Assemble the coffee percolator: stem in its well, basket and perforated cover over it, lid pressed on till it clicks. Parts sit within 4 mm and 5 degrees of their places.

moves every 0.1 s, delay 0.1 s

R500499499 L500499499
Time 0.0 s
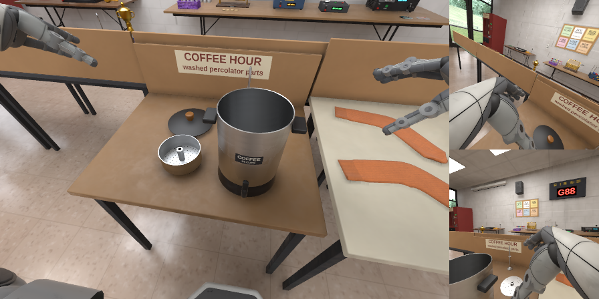C547 R580551332437566541513457590104t509490633i525612635m507613635r489613631e650587239 L425538360553566553570500429104t509510633i525388635m506387635r489387631e352548276

Li499500500m500502500
Li497500500m499521498r500511501
Li494500500m499547484r499545493
Li493500500m500557458r499563468
Lm501540455r500551443
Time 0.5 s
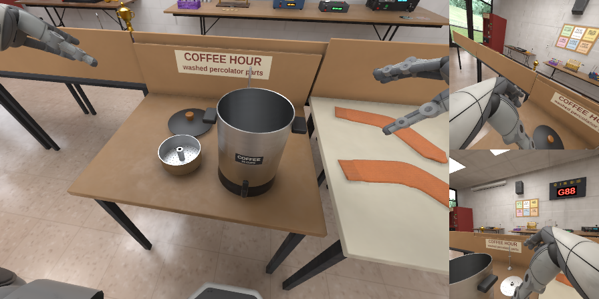C547 R580551332437566541513457590104t509490633i525612635m507613635r489613631e650587239 L425538360553566553570500429077t509510633i518388634m505446605r488446610e352548276

Lm501516469r500522451
hold
Lm500501493r501500493
Lm500500495
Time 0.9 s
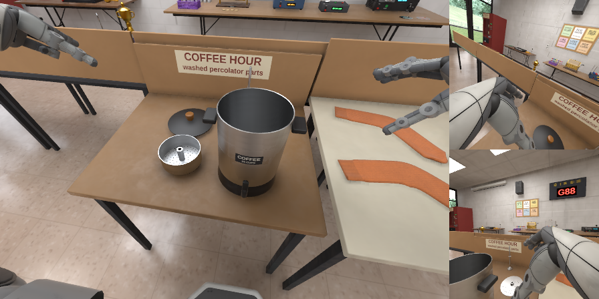C547 R580551332437566541513457590104t509490633i525612635m507613635r489613631e650587239 L425538361553566553570500429073t509510633i517389635m506453583r489457572e352548276

Ri499500500m500498500 Lr501500499
Ri497500500m499479498r500489501
Ri494500500m498453484r499455493
Ri493500499m500443458r499437468
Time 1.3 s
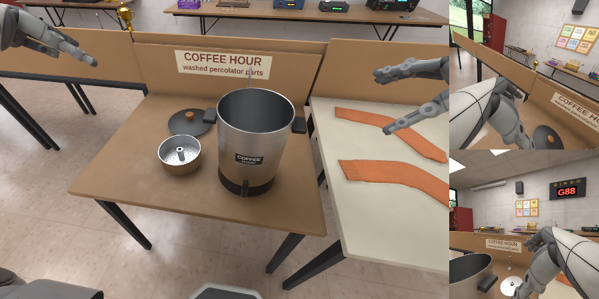C547 R580551332437566541513457590093t509490633i521612635m505587631r488594632e650587239 L425538361553566553570500429073t509510633i517389635m506453581r489456571e352548276

Rm501460455r500449443
Rm502484469r500478451
Rr501496478
Rm500499493r501500493
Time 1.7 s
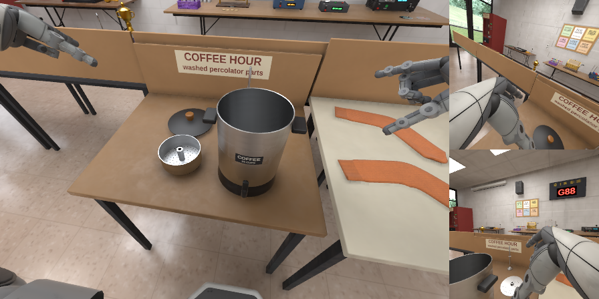C547 R580551332437566541513457590074t509490633i517612634m507547585r488543574e650587239 L425538361553566553570500429073t509510633i517389635m506453581r489456571e352548276

Rm500500495r501500497
hold
hold
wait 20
R494502512499501500500t501505501i500491502
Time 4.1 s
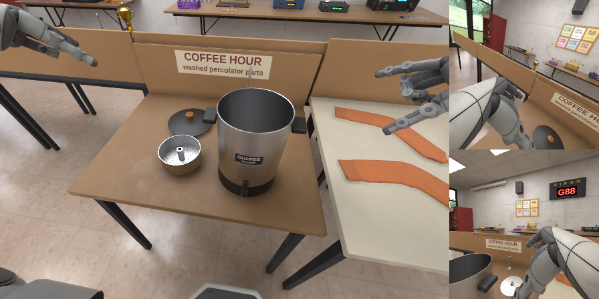C547 R580551332437566541513457590074t509490633i517612634m507547581r489543571e650587239 L425538361553566553570500429073t509510633i517389635m506453581r489456571e352548276

R487506526498503499500t501508501i499488502
R482508537496505499500t502510501i500487501
R479508544495506499500t502510500i500489500e493489549
R477508547495506499500t502509500i500490500e486492556
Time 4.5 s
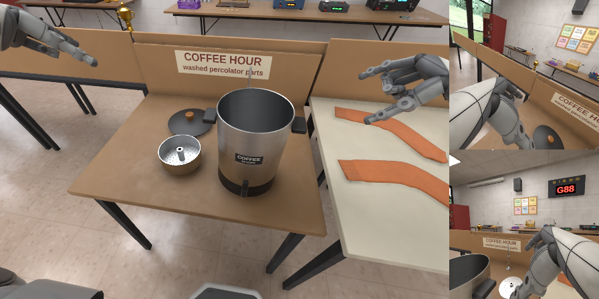C547 R573555347440569540517462591054t511501634i516596636m507547581r489543571e649582255 L425538361553566553570500429073t509510633i517389635m506453581r489456571e352548276

R476507548495507499500t502509500i500490500e481493557
R476506547494508499500t502509500i500490500e478492556
R476505547494509499500t502510500i500490500e474491555
R477504548494509500500t502509500i500495500e470492553
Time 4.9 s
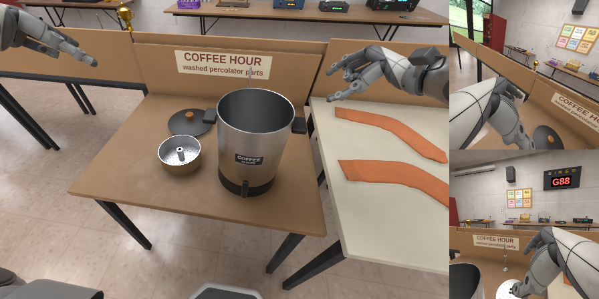C547 R565558365444573539525470592038t512512634i516585636m507547581r489543571e640578278 L425538360553566553570500429073t509510633i517389635m506453581r489456571e352548276

R477503549494509500500t502509500i500495500e466491551
R477503549493509500500t499497500i500498500e464490548
R477503548493510500500t499501500i500492499m500500499r500500499e462488545
R478505548494510500500t500499500i500498500m500500499r500501500e461488541
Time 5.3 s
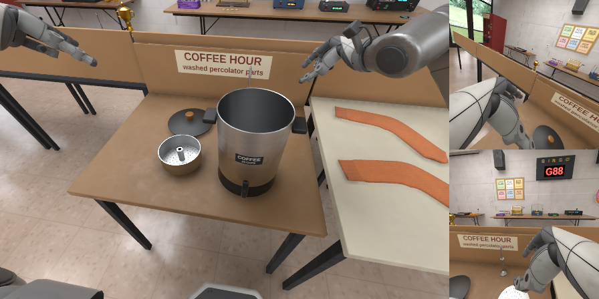C547 R555560386449577538536479591030t513517634i517580636m507547580r489543571e625574298 L425538360553566553570500429073t509510633i517389635m506453581r489456571e352548276

R478506549494510500500t501505500m500501500r500500501e460488537
R479508549494510501500t500502500i500501500m500500501r500500501e458488534
R480510548495510501500t500507499i500494499m500500499r500500499e456489531
R480513548495510501500t501503500i499500500m500500501r500500499
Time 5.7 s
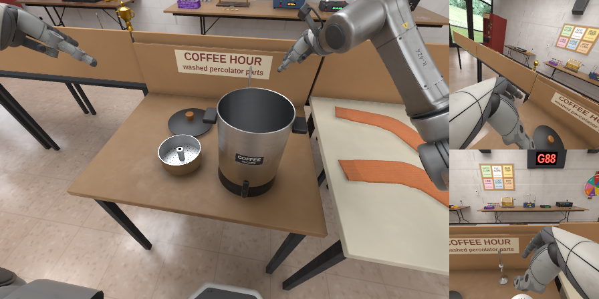C547 R546563407453581536548489587026t514520634i517577635m507547580r489543572e608568313 L425538360553566553570500429073t509510633i517389635m506453581r489456571e352548276

R480514548495509501500
R481517546495508501500i500503500m500500501
R482519542496508501500i500501500e456479519
R485519533498507501500e462482515
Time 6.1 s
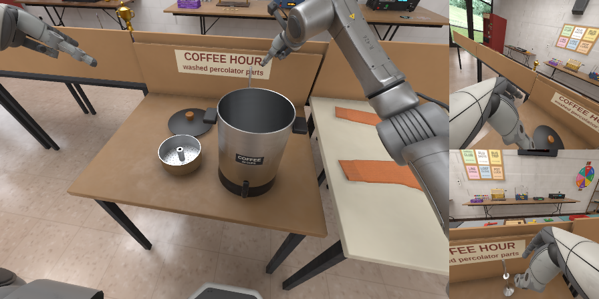C547 R538571428456583534558498581023t514523634i516578635m507547581r489544571e589560323 L425538360553566553570500429073t509510633i517389635m506453581r489456571e352548275

R490516522499505501500e473487509
R496510511500503501500
R499503503
R501500499
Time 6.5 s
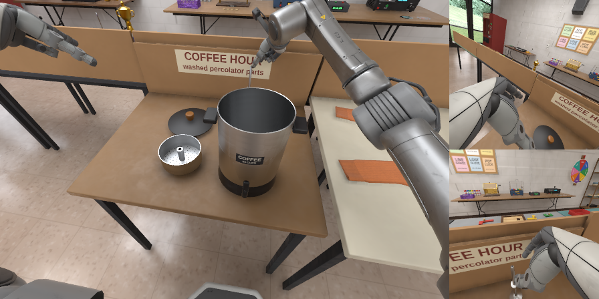C547 R534576436457583535563500578023t514523634i516578636m507547580r489544571e583557325 L425538360553566553570500429073t509510633i517389635m506453581r489456571e352548275

hold
hold
hold
R501498498
R502498498
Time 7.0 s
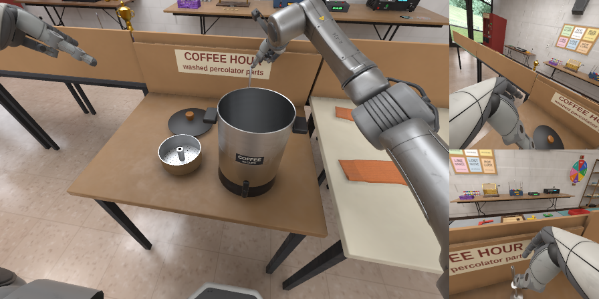C547 R534576436457583535563500577023t514523634i516578636m507547580r489544571e583557325 L425538360553566553570500429073t509510633i517389635m506453581r489456571e352548275

hold
hold
hold
R499504500t501504500i500496500
R496510503499500500500t501505500i500494500
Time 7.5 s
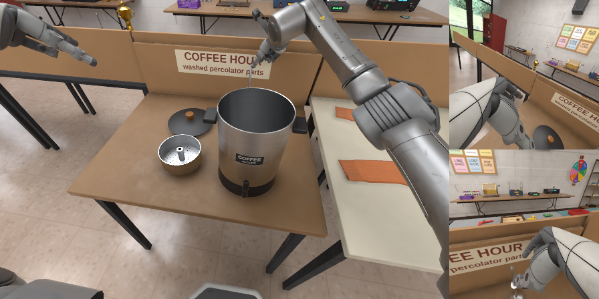C547 R534576436457583535563500577023t514523634i516578636m507547580r489544571e583557325 L425538360553566553570500429073t509510633i517389635m506453581r489456571e352548275

R494514505t501505500i500494500
R493515505t501504500i500494500
R494515504t501504500i500494500e489497503
R495513504t500504500i500494500
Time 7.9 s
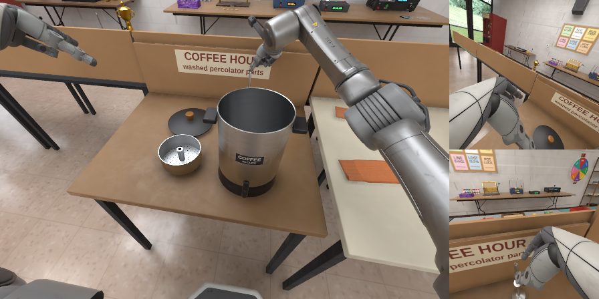C547 R531584439457584534563500577012t515530634i517569636m507547580r489544571e578557326 L425538360553566553570500429073t509510633i517389635m506453581r489456571e352548275

R496507503t501504500i501494500 L501499498
R497505501t501504500i501494500
Rt501504500i501494500
Rt501504500i501494500
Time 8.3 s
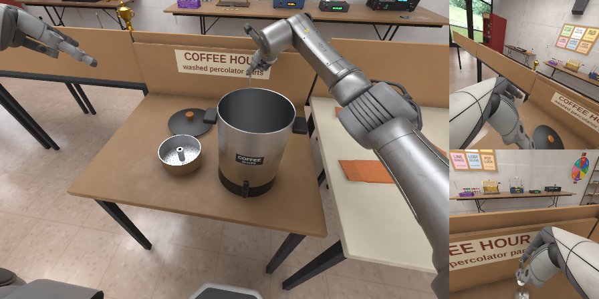C547 R529587441457584534563500577003t516535634i518562636m507547580r489544571e576558326 L425538360553566553570500429073t509510633i517389635m506453581r489456571e352548275

Rt501504500i501494500
Rt500501500
Rt501506498i501492497m500500499
Rt501512496i501487495m500500496r500500497
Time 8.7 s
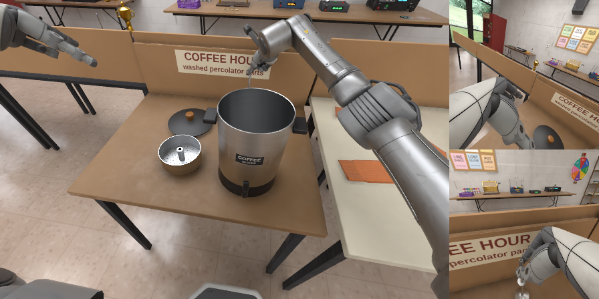C547 R529587441457584535563500577001t516536635i518559637m507547580r489544571e576558326 L425538360553566553570500429073t509510633i517389635m506453581r489456571e352548275

Rt502517494i502485493
Rt502516495m500500496r500500497
Rt502517495i503484494m500500497r500500497
Rt502516495m500500497r500500497
